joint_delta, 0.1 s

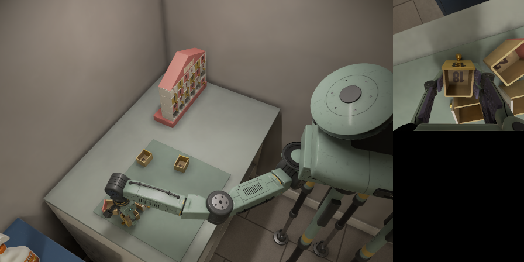R joints -50 97 83 50 -91 -100 121, 835 289 33, 0 0 -100, 86 -52 0, 49. Torso joints 556. Base. Camera 406 774 1255, 18 -62 -76, -97 -26 -1

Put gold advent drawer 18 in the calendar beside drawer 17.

R501503498498499497501491 B500500500
